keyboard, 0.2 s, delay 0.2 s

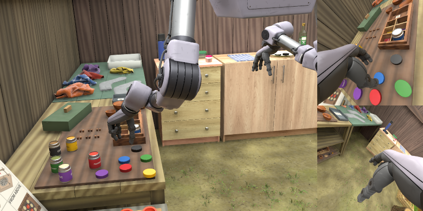R 479 356 1540, 0 100 0, -32 0 95, 96, tips 15 -12 123, 26 105 124, 5 106 125, -16 106 122, -40 102 103. L -155 499 1138, 0 100 0, 77 0 -64, 55, tips 15 -12 124, 24 -82 125, 5 -81 125, -11 -40 66, -27 -38 60. Base. Camera 600, -2 31 95, 100 5 0

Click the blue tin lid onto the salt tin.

L> f8
